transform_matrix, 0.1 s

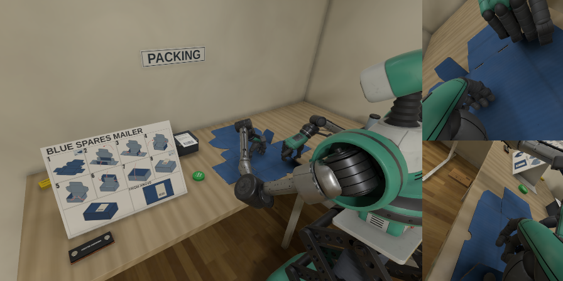R 388 -58 835, 2 8 -100, 19 98 9, 27, tips 15 19 106, 16 77 107, 6 44 74, -10 41 66, -21 39 60. L 524 29 817, 2 0 -100, -8 100 0, 69, tips 15 -6 124, 21 -91 126, 5 -88 125, -12 -91 122, -28 -92 108. Base. Camera -102 737 1456, 70 -48 -52, -55 -83 3
right matrix: -0.982 0.186 0.019 0.388 0.187 0.979 0.084 -0.058 -0.003 0.086 -0.996 0.835; gripper: 0.027; thumb: 0.015 0.019 0.106; index: 0.016 0.077 0.107; middle: 0.006 0.044 0.074; ring: -0.010 0.041 0.066; little: -0.021 0.039 0.060
left matrix: -0.997 -0.077 0.016 0.524 -0.077 0.997 0.000 0.029 -0.016 -0.002 -1.000 0.817; gripper: 0.069; thumb: 0.015 -0.006 0.124; index: 0.021 -0.091 0.126; middle: 0.005 -0.088 0.125; ring: -0.012 -0.091 0.122; little: -0.028 -0.092 0.108
base: 0.000 0.000 0.000

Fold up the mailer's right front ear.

right matrix: -0.982 0.188 0.011 0.391 0.188 0.980 0.071 -0.047 0.003 0.072 -0.997 0.815; gripper: 0.030; thumb: 0.015 0.015 0.107; ring: -0.010 0.040 0.066
left matrix: -0.997 -0.077 0.004 0.524 -0.077 0.997 0.016 0.032 -0.005 0.016 -1.000 0.797; gripper: 0.071; thumb: 0.015 -0.004 0.125; index: 0.021 -0.089 0.126; middle: 0.004 -0.090 0.125; ring: -0.012 -0.092 0.122
